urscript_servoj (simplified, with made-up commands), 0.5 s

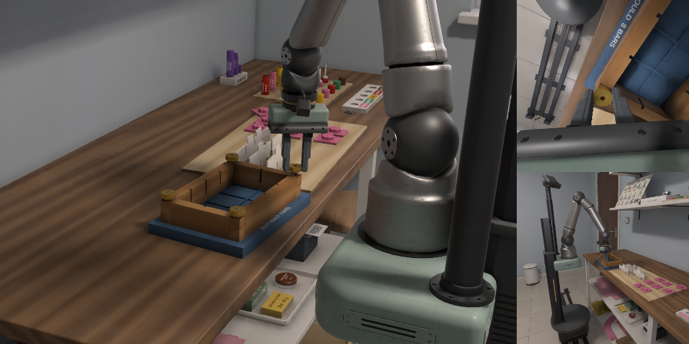R joints 48 18 10 133 -6 30 -154, 320 -230 87, 0 0 -100, 86 50 0, 26. Torso joints 502. Base. Camera -169 1185 639, 35 -87 -36, -92 -38 4
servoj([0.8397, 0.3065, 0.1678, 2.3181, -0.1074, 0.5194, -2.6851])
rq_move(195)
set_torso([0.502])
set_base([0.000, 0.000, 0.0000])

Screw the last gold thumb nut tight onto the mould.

servoj([0.8177, 0.3164, 0.1432, 2.3185, -0.0974, 0.5091, -2.5991])
rq_move(255)
set_base([0.000, 0.000, -0.0001])
